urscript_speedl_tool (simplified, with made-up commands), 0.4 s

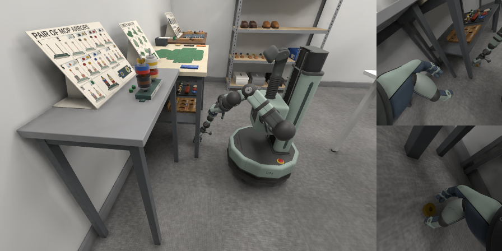R 96 1120 1312, -1 100 0, -91 0 -43, 52, tips 13 7 105, 20 72 106, 5 71 105, -8 34 56. L 167 513 827, 18 94 28, 85 -1 -52, 44, tips 13 -11 104, 20 -68 106, 5 -68 105, -8 -34 55. Base. Camera 1150, 0 57 82, 100 0 0

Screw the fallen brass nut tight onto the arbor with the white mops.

right: speedl(in_tool([0.005, -0.007, 0.028, 0.00, 0.00, 0.00]), a=5)
right: rq_move(179)
right: set_thumb([0.000, 0.029, 0.000])
right: set_index([0.000, -0.026, 0.000])
right: set_middle([0.000, -0.018, 0.000])
right: set_ring([0.000, 0.000, 0.000])
left: speedl(in_tool([0.000, 0.000, 0.000, 0.00, 0.00, 0.00]), a=5)
left: rq_move(115)
left: set_thumb([0.000, 0.000, 0.000])
left: set_index([0.000, 0.000, 0.000])
left: set_middle([0.000, 0.000, 0.000])
left: set_ring([0.000, 0.000, 0.000])
set_base([0.000, 0.000, 0.000])
